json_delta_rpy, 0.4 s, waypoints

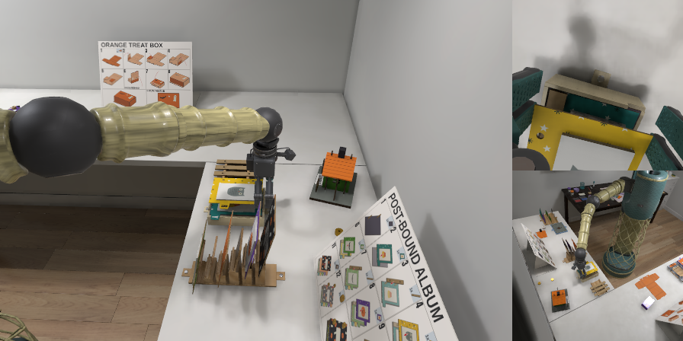R 998 -341 930, 0 1 -100, -66 -75 0, 109. Base. Camera 526 -903 1603, 48 61 -63, 78 -62 -1

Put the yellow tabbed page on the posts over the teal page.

{"arm": {"position": {"x": -0.1, "y": 0.4, "z": -3.8}, "rotation": {"roll": -0.5, "pitch": 0.0, "yaw": 0.0}, "grip": 0.88}}
